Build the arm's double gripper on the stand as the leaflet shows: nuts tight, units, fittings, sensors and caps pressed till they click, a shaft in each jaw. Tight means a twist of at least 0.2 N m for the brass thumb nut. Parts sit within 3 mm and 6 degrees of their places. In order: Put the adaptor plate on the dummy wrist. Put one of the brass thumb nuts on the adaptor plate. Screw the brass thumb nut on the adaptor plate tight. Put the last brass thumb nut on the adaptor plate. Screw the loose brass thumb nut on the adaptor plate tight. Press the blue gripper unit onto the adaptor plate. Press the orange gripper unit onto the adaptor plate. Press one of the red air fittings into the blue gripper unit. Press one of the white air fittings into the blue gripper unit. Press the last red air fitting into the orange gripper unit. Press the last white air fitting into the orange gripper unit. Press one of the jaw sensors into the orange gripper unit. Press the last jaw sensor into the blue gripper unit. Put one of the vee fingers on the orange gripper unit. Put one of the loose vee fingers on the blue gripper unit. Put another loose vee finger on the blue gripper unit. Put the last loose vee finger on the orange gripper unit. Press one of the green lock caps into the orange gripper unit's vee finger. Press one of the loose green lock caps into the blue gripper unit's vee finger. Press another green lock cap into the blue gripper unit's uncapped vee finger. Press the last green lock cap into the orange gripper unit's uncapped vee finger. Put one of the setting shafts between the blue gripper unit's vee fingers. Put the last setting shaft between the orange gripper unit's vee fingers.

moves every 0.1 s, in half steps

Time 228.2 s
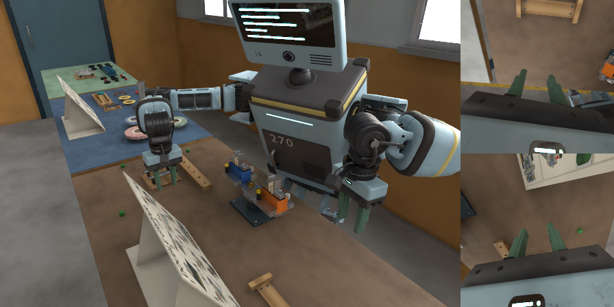C529 R438648467500600500414500448040e426600542 L563624390500600500461500592042e637589396

R397532511
R399536511e499506511
R401538510
R401540510
R405546509
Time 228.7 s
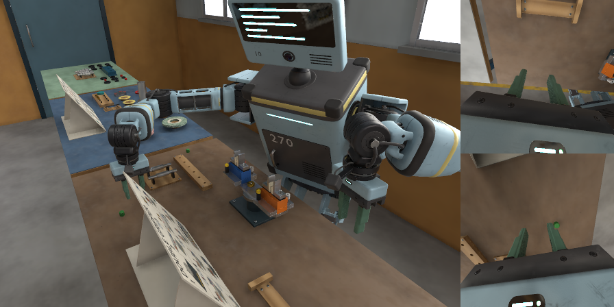C529 R410658470500600500415500448040e426603545 L563624390500600500461500592042e637589396

R421550507
R439552506
R467546501
R489536499
R499518498
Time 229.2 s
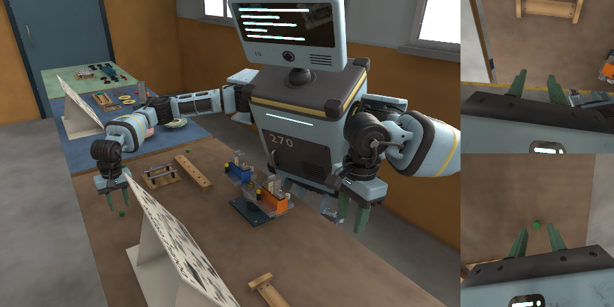C529 R397670471500600500415500448040e426609541 L562624390500600500461500592042e637589396

hold
hold
hold
hold
R499514504500500500495
R498530507
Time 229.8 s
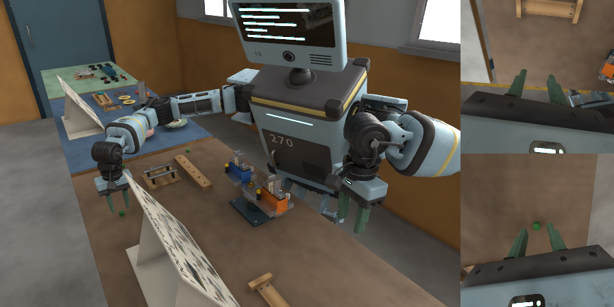C529 R397672471499600500415499448036e426609542 L563624390500600500461500592042e637589396

R497532505
R501524502
R502514499
R500504500
hold
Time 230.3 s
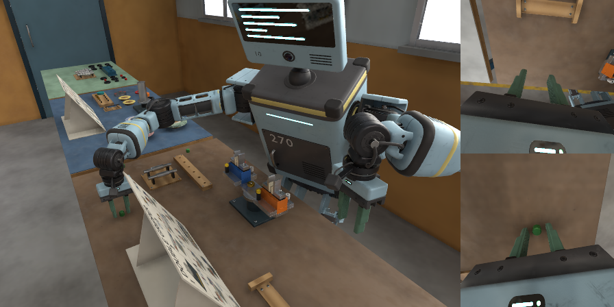C529 R396678472499600500415499448035e426612542 L563624390500600500461500592042e637589396

hold
hold
R500500500500500500465
hold
hold
hold
